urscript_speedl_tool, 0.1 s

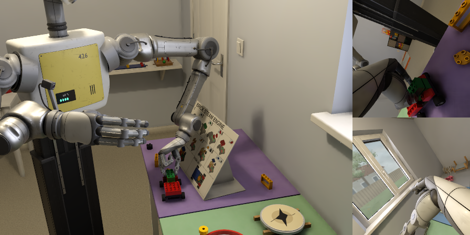R -115 323 721, 85 25 47, 52 -17 -84, 104, tips 9 -10 133, 25 112 135, 7 113 135, -11 113 131. L -57 805 1266, 5 84 -54, 99 5 17, 14, tips 15 -29 134, 16 -69 135, 7 -48 68, -12 -47 60. Base. Camera 879, -1 40 92, 100 4 0

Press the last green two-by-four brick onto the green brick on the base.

speedl(in_tool([0.000, 0.000, 0.000, 0.00, 0.00, 0.00]), a=5) # right
rq_move(0) # right
set_thumb([0.000, 0.000, 0.000]) # right
set_index([0.000, 0.000, 0.000]) # right
set_middle([0.000, 0.000, 0.000]) # right
set_ring([0.000, 0.000, 0.000]) # right
speedl(in_tool([0.007, 0.000, 0.009, 0.00, 0.00, 0.00]), a=5) # left
rq_move(255) # left
set_thumb([0.000, 0.000, 0.000]) # left
set_index([0.000, 0.000, 0.000]) # left
set_middle([0.000, 0.000, 0.000]) # left
set_ring([0.000, 0.000, 0.000]) # left
set_base([0.000, 0.000, 0.00])
